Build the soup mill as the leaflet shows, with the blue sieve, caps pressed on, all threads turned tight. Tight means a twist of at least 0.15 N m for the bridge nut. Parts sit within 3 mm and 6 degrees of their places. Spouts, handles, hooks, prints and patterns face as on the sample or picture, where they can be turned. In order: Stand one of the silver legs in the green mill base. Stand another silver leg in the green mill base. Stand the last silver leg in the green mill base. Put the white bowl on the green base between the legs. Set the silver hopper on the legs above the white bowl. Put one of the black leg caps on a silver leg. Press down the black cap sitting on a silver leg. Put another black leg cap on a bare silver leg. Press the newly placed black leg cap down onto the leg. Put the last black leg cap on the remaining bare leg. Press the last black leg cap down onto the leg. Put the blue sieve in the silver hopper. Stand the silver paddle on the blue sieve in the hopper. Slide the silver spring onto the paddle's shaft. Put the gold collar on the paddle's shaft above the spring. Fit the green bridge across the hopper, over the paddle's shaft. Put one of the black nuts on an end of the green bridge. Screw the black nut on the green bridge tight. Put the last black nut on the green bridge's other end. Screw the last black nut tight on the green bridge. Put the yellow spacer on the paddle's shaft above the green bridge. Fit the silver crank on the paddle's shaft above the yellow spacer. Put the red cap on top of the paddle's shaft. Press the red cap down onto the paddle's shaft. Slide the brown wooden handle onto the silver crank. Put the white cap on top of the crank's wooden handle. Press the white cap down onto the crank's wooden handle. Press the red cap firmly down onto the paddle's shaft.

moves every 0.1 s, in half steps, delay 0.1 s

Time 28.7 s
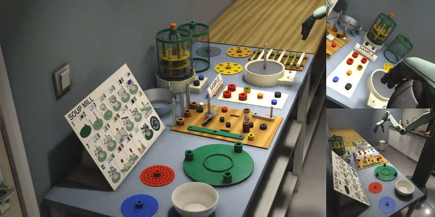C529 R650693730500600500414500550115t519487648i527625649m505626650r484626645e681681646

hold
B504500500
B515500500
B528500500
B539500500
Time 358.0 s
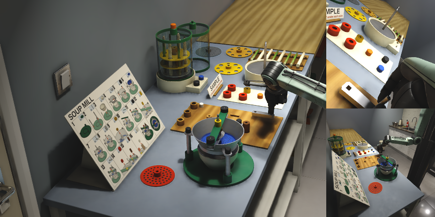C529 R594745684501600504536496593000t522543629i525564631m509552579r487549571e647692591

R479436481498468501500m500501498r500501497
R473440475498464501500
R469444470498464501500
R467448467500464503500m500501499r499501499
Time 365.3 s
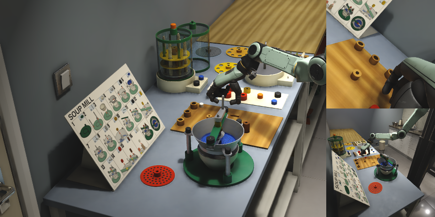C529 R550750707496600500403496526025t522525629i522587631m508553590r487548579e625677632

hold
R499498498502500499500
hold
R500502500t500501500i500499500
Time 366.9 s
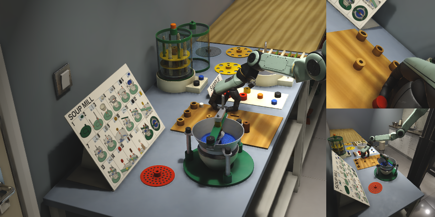C529 R550758708496600501404496527010t522534629i524574631m508553590r487548579e624676634

Rr500500496
Rt500504499m500500496
Ri500495498m500500496r500500497
R500490500m500500496r500500497
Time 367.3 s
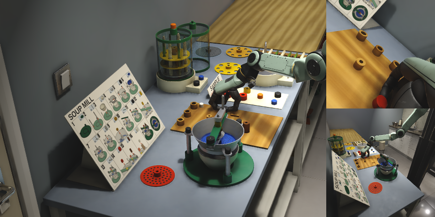C529 R550758708496600501404496527008t523535628i525574631m508552586r487548576e624676634

R499478498m500500496r500500497
R497460490m500500496r500501497
R497444475m500500496r500501497
R494434460
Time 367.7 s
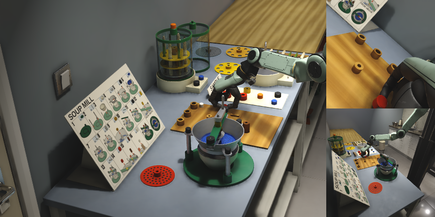C529 R549753707496600501404496527008t522536629i524574631m508552581r487548572e625677631

R492432447m500501497r500501497
R490430438
R487428430
R485426424m500501499r499502499
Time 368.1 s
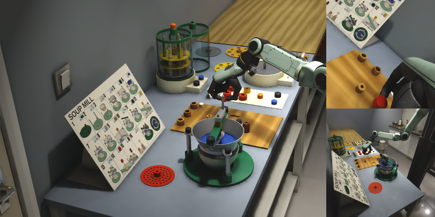C529 R548738696496600501404496527008t522536629i524574631m508553577r487550569e629683621

R486428419
R487432416
R486434414
R484434416
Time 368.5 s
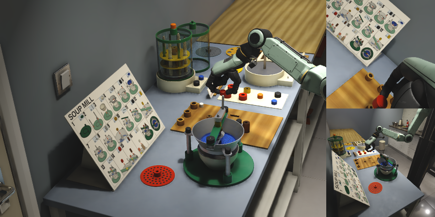C529 R545722679496600502404496527009t522536629i524574631m508554576r486552568e631687611

R483436414
R485438410
R484440408
R483444407
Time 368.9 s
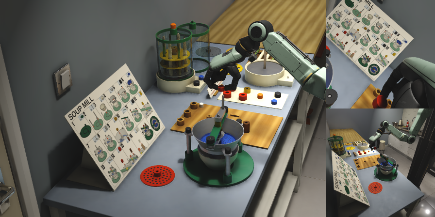C529 R541707659496600502404496527009t522536629i524574631m508554576r486552568e632689604

R483450404
R483456401
R482464400
R483484401
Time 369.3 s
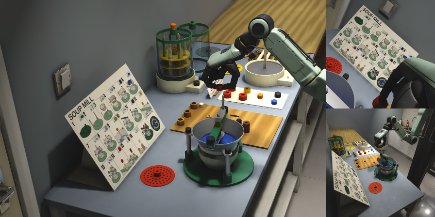C529 R538696638496600502404496527009t522536629i524574631m508554576r486552568e631689598

R484516408
R489540429
R495548462
R498540487
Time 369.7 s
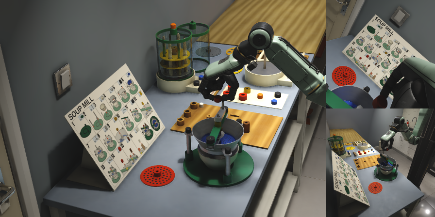C529 R534698618497600502404496527009t522536629i524574631m508554576r486552568e634690592

R499520498
hold
hold
hold
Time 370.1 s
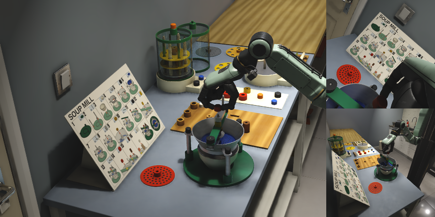C529 R534704617496600501404496527009t522536629i524574631m508554576r486552568e637691591

R501512502501500502500
R502524503504500502500
R503522500
R502516499
